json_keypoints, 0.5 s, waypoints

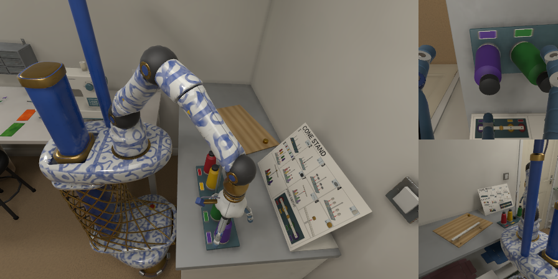R 417 -360 982, 1 1 -100, 50 87 1, 142, tips 0 -82 146, 71 41 147, -71 41 147. Base. Camera 274 -671 1603, 13 74 -66, 99 -10 9
{"arm": {"points": [416.2, -360.4, 1102.2, 376.4, -429.8, 981.5, 457.5, -289.4, 983.0], "thumb": [0.0, -82.0, 146.4], "index": [70.6, 41.0, 146.9], "middle": [-70.7, 40.6, 147.0]}, "base": [0.0, 0.0, 0.000]}

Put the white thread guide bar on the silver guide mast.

{"arm": {"points": [403.1, -309.5, 1173.1, 371.3, -365.0, 1052.5, 436.4, -252.4, 1053.7], "thumb": [0.0, -65.4, 146.9], "index": [52.3, 30.3, 147.1], "middle": [-52.5, 30.6, 147.2]}}
